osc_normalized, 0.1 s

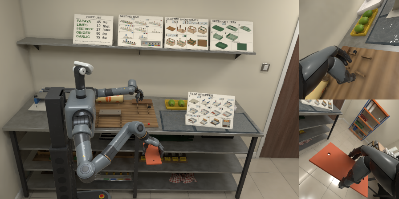R 485 -304 202, 0 0 -100, 100 -1 0, 84, tips 17 -4 124, 28 97 125, 6 97 125, -17 97 122. L 502 527 151, -1 0 -100, -64 -77 1, 39, tips 17 -19 123, 26 -74 125, 6 -74 125, -13 -40 66. Base. Camera 235 -1460 1131, 16 89 -43, 99 -15 6

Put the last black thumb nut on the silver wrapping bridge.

[0.000, 0.000, 0.000, 0.000, 0.000, 0.000, -0.45, 0.000, 0.000, 0.000, 0.000, 0.000, 0.000, 0.000, 0.000, 0.000, 0.000, 0.000, 0.000, 0.019, 0.018, -0.007, 0.000, -0.002, 0.014, 0.19, 0.000, 0.000, 0.000, 0.000, 0.000, 0.000, 0.000, 0.000, 0.000, 0.000, 0.000, 0.000, -0.001, 0.000, 0.001]
